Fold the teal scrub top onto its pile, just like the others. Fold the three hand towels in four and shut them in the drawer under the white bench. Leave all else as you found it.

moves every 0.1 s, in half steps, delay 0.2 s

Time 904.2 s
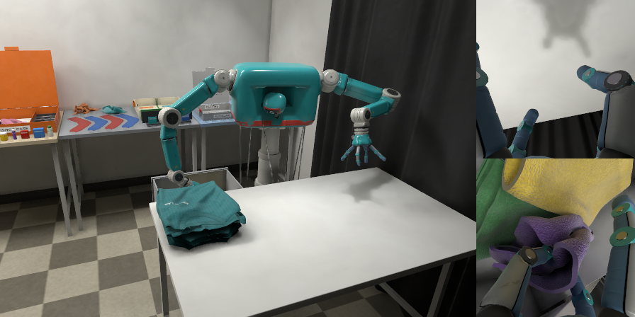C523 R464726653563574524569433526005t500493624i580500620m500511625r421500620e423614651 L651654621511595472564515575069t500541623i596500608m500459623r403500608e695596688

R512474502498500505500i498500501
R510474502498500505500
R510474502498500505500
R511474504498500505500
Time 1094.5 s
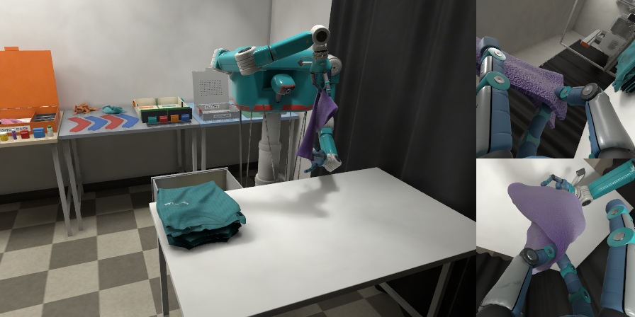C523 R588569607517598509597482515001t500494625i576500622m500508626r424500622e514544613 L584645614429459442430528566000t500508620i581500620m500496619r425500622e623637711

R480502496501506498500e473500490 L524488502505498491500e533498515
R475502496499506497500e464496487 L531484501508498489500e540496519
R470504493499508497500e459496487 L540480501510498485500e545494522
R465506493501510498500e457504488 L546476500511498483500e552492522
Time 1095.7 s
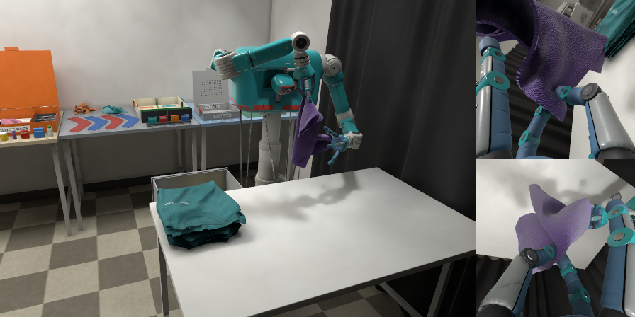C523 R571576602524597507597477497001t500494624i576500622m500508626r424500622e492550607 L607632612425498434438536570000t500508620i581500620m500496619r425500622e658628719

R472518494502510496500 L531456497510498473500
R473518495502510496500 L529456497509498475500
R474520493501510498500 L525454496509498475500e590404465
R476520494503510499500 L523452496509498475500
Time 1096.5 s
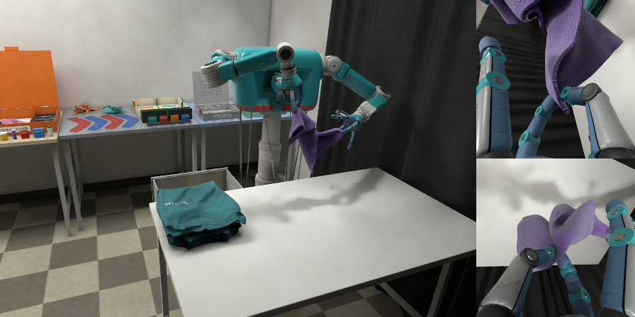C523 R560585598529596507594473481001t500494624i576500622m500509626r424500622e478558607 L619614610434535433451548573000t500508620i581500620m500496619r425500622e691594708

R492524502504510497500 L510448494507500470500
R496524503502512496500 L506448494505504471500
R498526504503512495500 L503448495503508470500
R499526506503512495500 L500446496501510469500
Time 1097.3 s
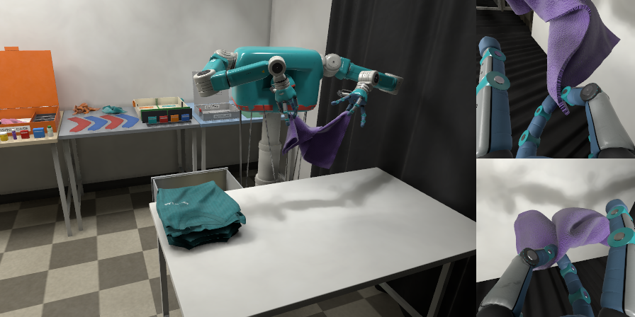C523 R558597599535593505588469465001t500494624i576500622m500509626r424500622e471568609 L621593607452564440481559578000t500508620i581500620m500496619r425500622e696574690

R502526508503512495500 L493446496500512470500
R502526508503512495500 L490448497500512470500
R504524509503510495500 L490454497499510472500
R505520507503508495500 L490460497501508478500
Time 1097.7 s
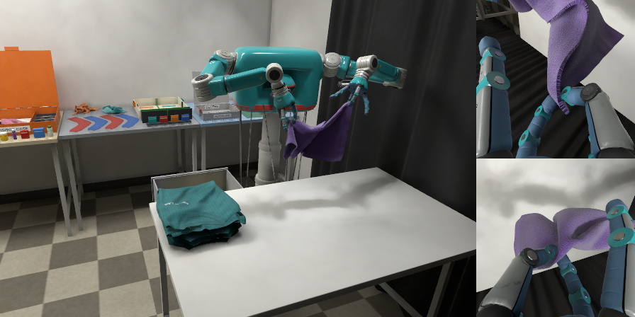C523 R559604600539592504583466456001t500495624i576500622m500509626r424500622e469573610 L620582606462574444501561579000t500508620i581500620m500496619r425500622e694565679

R505512507502506496500 L492468498500506484500
R503508506501506498500 L494476499499506490500
hold
L499494502501500498500
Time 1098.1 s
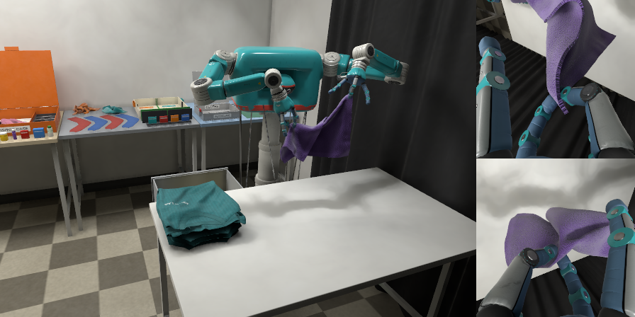C523 R560607601542591503580465451001t500495624i576500622m500509626r424500622e468576611 L619576605469578446513560579000t500508620i581500620m500496619r425500622e691560672

hold
R499498502
hold
Rt500525481i501500499m500464469r499500500
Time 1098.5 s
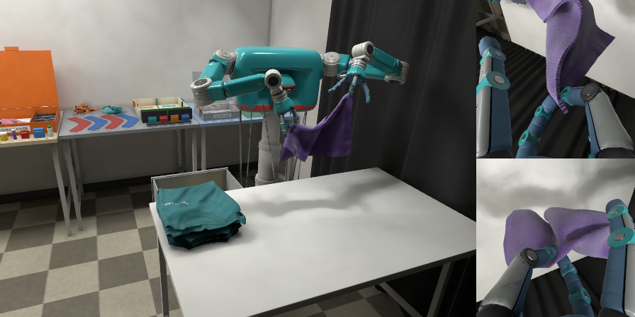C523 R560608601542591503580465451001t500495624i576500622m500509626r424500622e468576611 L618575605470579446514559579000t500508620i581500620m500496619r425500622e691559671

Rt500512490i509500495m500478483r491500496
Rt500495497i515500491m500499494r484500491
Rt500488499i515500490m500509497r485500490
Rt500487500i511500492m500510498r489500491
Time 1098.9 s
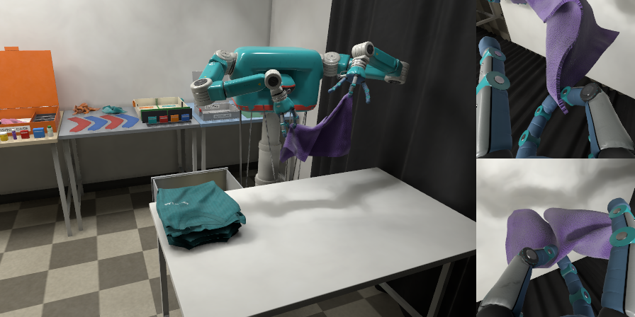C523 R560608601542591503580465451002t500494623i582500619m500509624r417500618e468576611 L618575605470579446514559579000t500508620i581500620m500496619r425500622e691559671

Rt500489501i508500494m500511500r493500494
Rt500496500m500505501r493500494
Rt500500501m500501501
Rt500498500i502500499m500503501r497500497
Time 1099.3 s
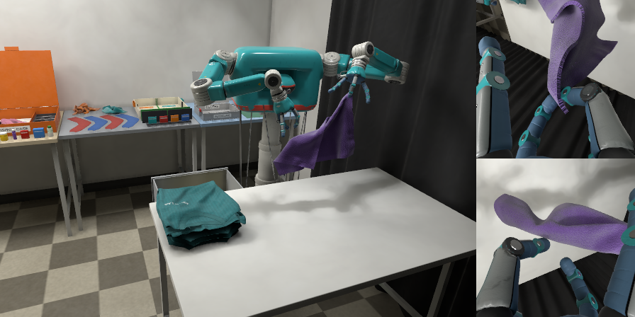C523 R560608601542591503580465451025t500480623i594500610m500519622r407500612e468576611 L618575605470579446514559579000t500508620i581500620m500496619r425500622e691559671

Rr499500499
hold
Rt500499500
Rt500495500i501500499m500506500
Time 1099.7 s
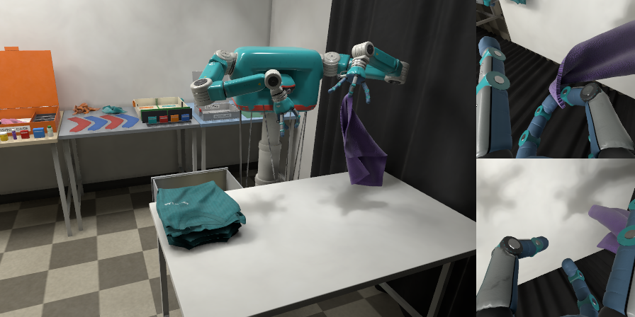C523 R560608601542591503580465451029t500479623i596500609m500521623r404500609e468576611 L619575605470579446514559579000t500508620i581500620m500496619r425500622e691559671

hold
hold
Rt500498500m500502500
Rt500497500m500503500
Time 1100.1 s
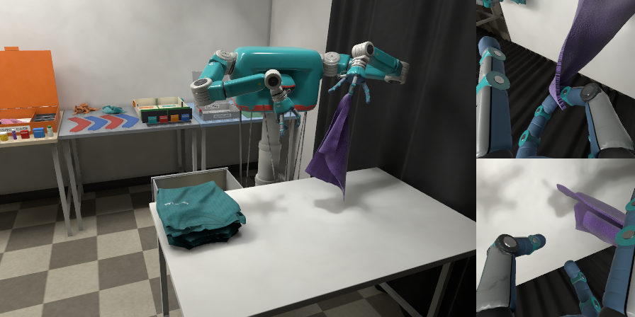C523 R560608601542591503580465451038t500474623i595500610m500526623r404500609e468576611 L618575605470579446514559579000t500508620i581500620m500496619r425500622e691559671

Rt500497500
hold
hold
R496498503501500498500 L499496502498502499500
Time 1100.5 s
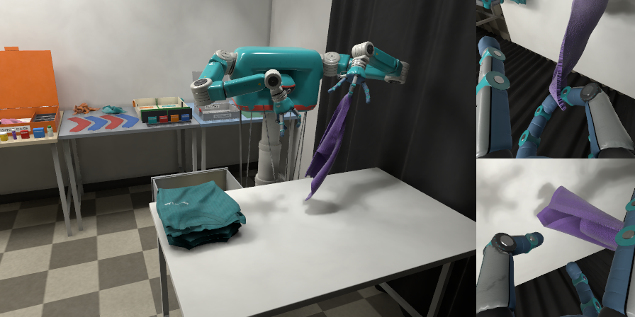C523 R560608601542591503580465451044t500471623i595500610m500528623r404500609e468576611 L618575605470579446514559579000t500508620i581500620m500496619r425500622e691559671

R492498502502502496500 L499494502497506496500
R482498504503504495500 L496490503496510491500
R475498504504508493500 L495486502493514487500
R468500505505510491500 L493484501492518485500
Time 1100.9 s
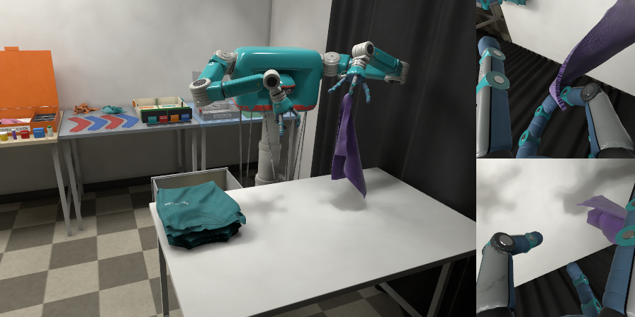C523 R558608601544590504578464449045t500471623i595500610m500529623r404500609e466577612 L618574605470579446519560578000t500508620i581500620m500496619r425500622e690559671

R462502507505512487500 L493484501491522484500
R460502506506512485500 L492482498490524481500m500522481
R459506508505512487500 L492480498488524480500
R464506508505514487500 L491480500488524480500
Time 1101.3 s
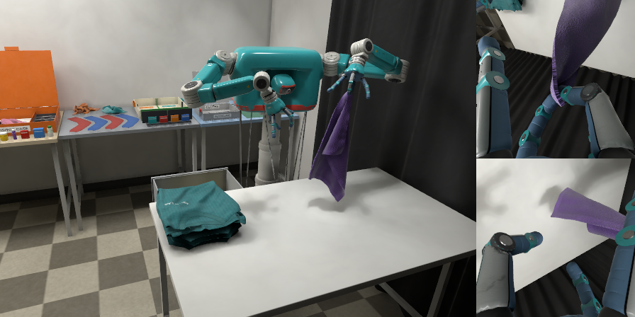C523 R550609602552585503570459442045t500471623i595500610m500529623r404500609e455581617 L617572605472579445538561569000t500509621i581500620m500497618r425500622e689557668

R467508510508514486500 L493482501491526479500
R471508512508512486500 L493480501491526479500
R475508512505512487500 L491480500490524481500
R480510512505512487500e462514532 L491482500488524480500
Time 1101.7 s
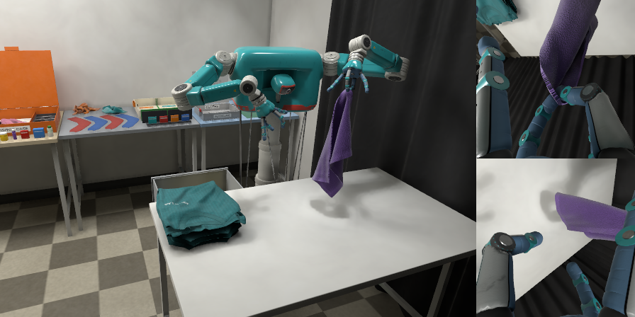C523 R543611604561580501560456433045t500471623i595500610m500529623r404500609e445585624 L615568604473579445559559556000t500509620i581500620m500497618r425500622e688554666

R483512514507514483500 L492482498488524480500
R487512516510514482500 L491480500489526483500
R489516517511512479500 L488480500489526483500
R489520517511512476500 L488480500486526483500
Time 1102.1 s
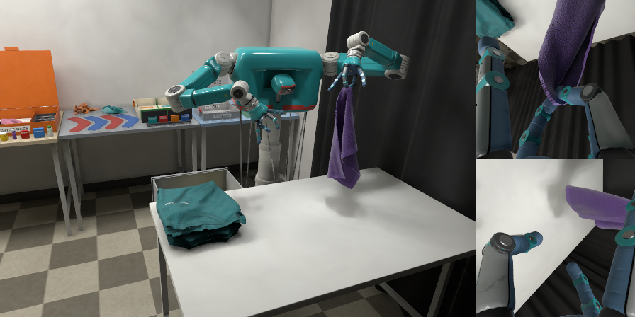C523 R540613606569572499547453425045t500471623i595500610m500529623r404500609e437589631 L614565603474578443576553539000t500509620i581500620m500497618r425500622e686552664

R488524518511514476500 L490482501486526483500
R489526519512514477500 L489482503486526483500
R490530518512512477500 L488480505487526482500
R491532516511514476500 L486480504489526483500
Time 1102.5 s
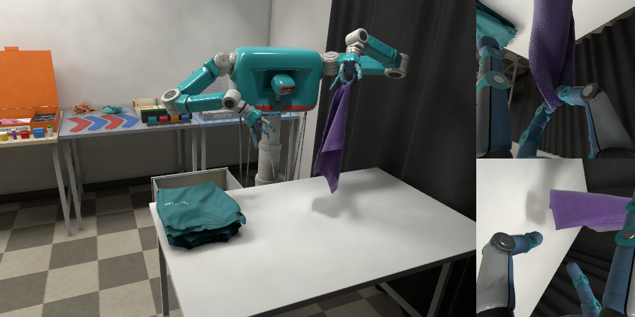C523 R538618610580559497532453417045t500471623i595500610m500529623r404500609e431597643 L611561603473576441587545518000t500509621i582500620m500497618r425500622e685550663

R491534516511514476500 L486482504488526484500
R493534517512512477500 L485484506486526483500
R494534515512512477500 L487484507486526483500
R494534511511514476500 L486484504488526484500
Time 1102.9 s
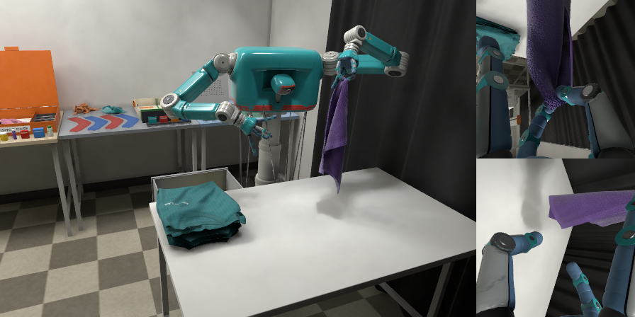C523 R536627613590543494514458410045t500471623i595500610m500529623r404500609e428604655 L608557604471574439594532494000t500509621i582500620m500497618r425500622e684548661

R495532509511512476500 L486484504488526484500
R498532508513510475500 L486486504488526484500
R501532507516508475500 L485486506487526486500
R503530506515506472500 L485486506486528488500
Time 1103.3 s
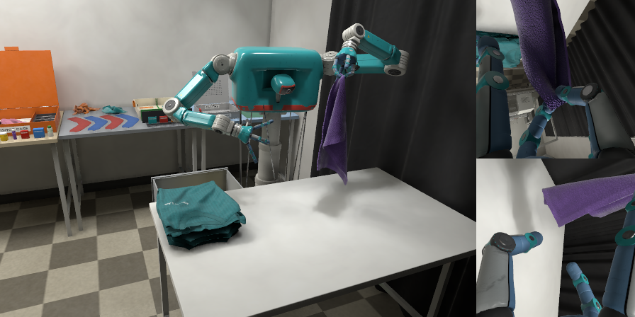C523 R536633615595529489501464407045t500471623i595500610m500529623r404500609e430613667 L605555604468573439595521475000t500509620i582500620m500497618r425500622e683547660

R507530508515506472500 L485486506485528490500
R510530510515506472500 L486488504487528491500
R515530510515504472500 L486488504488528489500
R518530510515504472500 L486488504486528488500
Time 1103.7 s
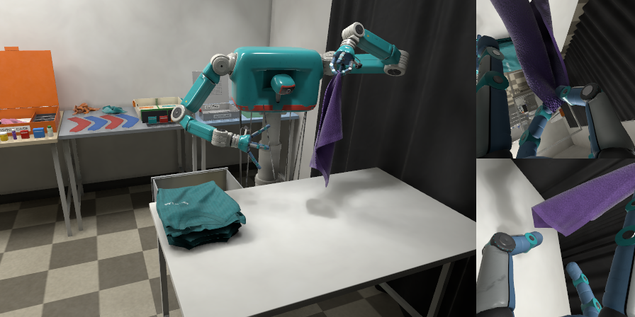C523 R537640616599508487489478403045t500471623i595500610m500529623r404500609e439624678 L602552605461569440588508452000t500508620i582500619m500497618r425500622e683547660

R518532510517504473500 L485490506486530488500
R518530510516504475500 L485490508487528491500
R519526511513504475500 L487490507489524492500
R516520509511504481500 L488492505490520493500
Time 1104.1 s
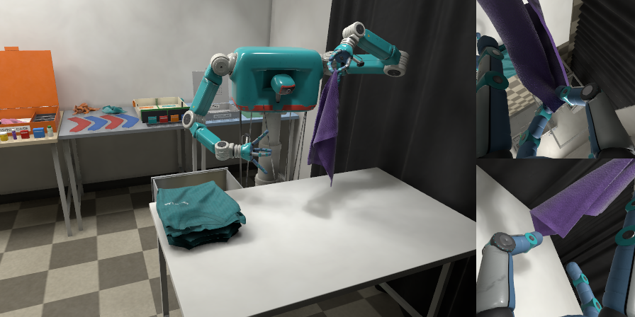C523 R541646618598492484484491402045t500471623i595500610m500529623r404500609e452631685 L599551606455567442577497437000t500508620i582500619m500497618r425500622e683548659

R511514506508502486500 L492494502494514494500
R507508504505502491500 L495496502496510495500
hold
hold
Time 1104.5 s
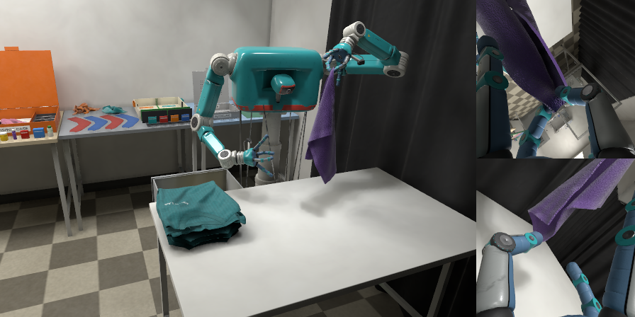C523 R543650619596481481481499402045t500471623i595500610m500529623r404500609e459634688 L597550606451567444569490428000t500508620i582500619m500497618r425500622e682548659

hold
L499498502
hold
hold
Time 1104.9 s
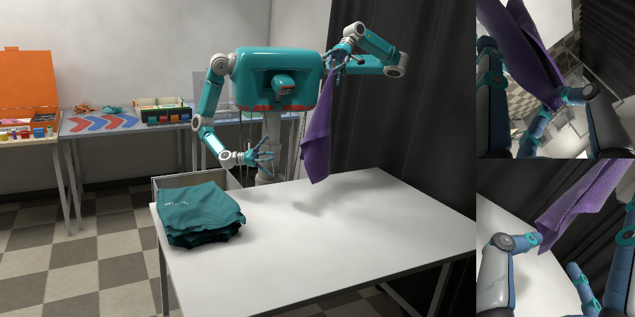C523 R543650619596481481481500402045t500471623i595500610m500529623r404500609e460634688 L597550606451567444569490428000t500508620i582500619m500497618r425500622e682549659

hold
hold
hold
hold
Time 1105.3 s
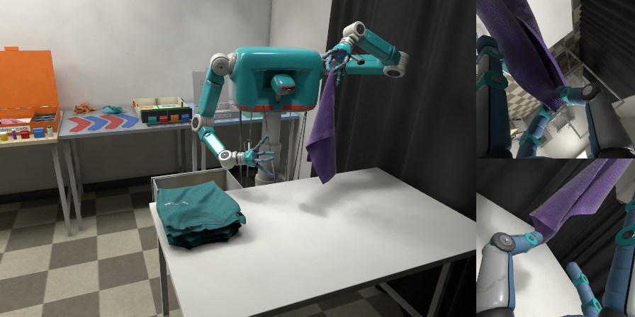C523 R543650619596481481481500402045t500471623i595500610m500529623r404500609e459634688 L597550606451567444569490428000t500508620i582500619m500497618r425500622e682549659

hold
hold
hold
hold
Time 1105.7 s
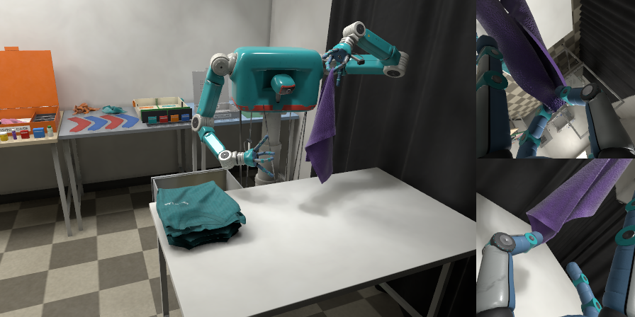C523 R543650619596481481481499402045t500471623i595500610m500529623r404500609e459634688 L597550606451567444569490428000t500508620i583500619m500497618r425500622e682549659

hold
hold
hold
hold
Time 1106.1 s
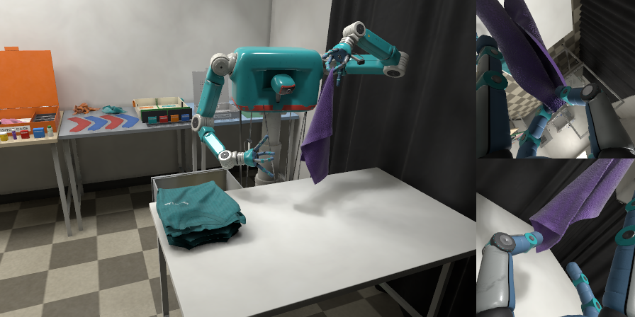C523 R543650619596481481481499402045t500471623i595500610m500529623r404500609e459634688 L597550606451567444569490428000t500508620i583500619m500497618r425500622e682549659

hold
hold
hold
hold
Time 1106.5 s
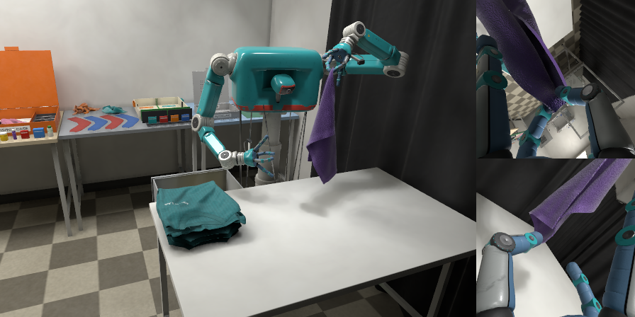C523 R543650619596481481481500402045t500471623i595500610m500529623r404500609e459634688 L597550606451567444569490428000t500508620i583500619m500497618r425500622e682549659

hold
hold
hold
hold
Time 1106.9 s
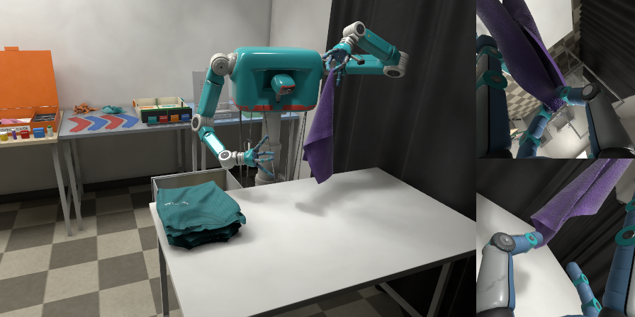C523 R543650619596481481481500402045t500471623i595500610m500529623r404500609e459634688 L597550606451567444569490428000t500508620i583500619m500497618r425500622e682549659

hold
hold
hold
hold
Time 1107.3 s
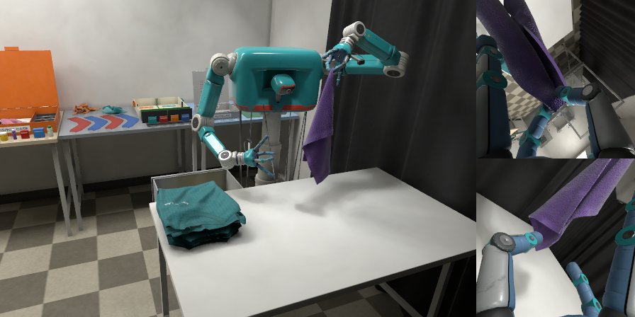C523 R543650619596481481481500402045t500471623i595500610m500529623r404500609e459634688 L597550606451567444569490428000t500508620i583500619m500497618r425500622e682549659

hold
hold
hold
hold
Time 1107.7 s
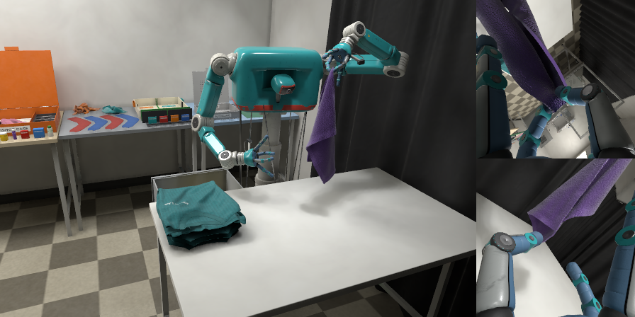C523 R543650619596481481481500402045t500471623i595500610m500529623r404500609e459634688 L597550606451567444569490428000t500508620i583500619m500497618r425500622e682549659

hold
hold
hold
hold
